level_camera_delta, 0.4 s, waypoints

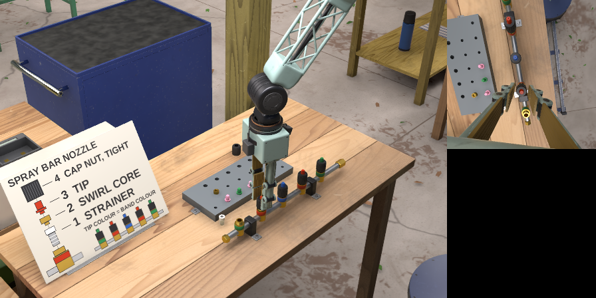R 113 1138 1408, 0 100 0, 44 0 -90, 39. Base. Camera 1248, 0 57 82, 100 0 0

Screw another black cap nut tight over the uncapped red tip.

R500500500500438500500 B500500500
